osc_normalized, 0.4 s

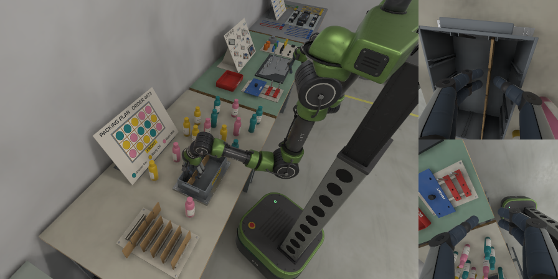R 441 -421 249, 0 0 -100, -100 -6 0, 34, tips 0 -26 145, 12 25 147, -12 25 147. L 384 445 63, -11 -5 -99, 93 34 -12, 17, tips 0 17 145, 12 -17 146, -12 -17 146. Base. Camera -145 913 1018, 48 -51 -71, -69 -72 4

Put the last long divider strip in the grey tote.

[0.000, 0.000, 0.000, 0.000, 0.000, 0.000, 0.46, 0.000, 0.000, 0.000, 0.000, 0.000, 0.000, 0.000, 0.000, 0.000, -0.015, 0.092, 0.334, 0.000, 0.000, 0.000, 0.70, 0.000, -0.007, -0.001, 0.000, 0.000, 0.000, 0.000, 0.000, 0.000, 0.000, 0.000, 0.000]
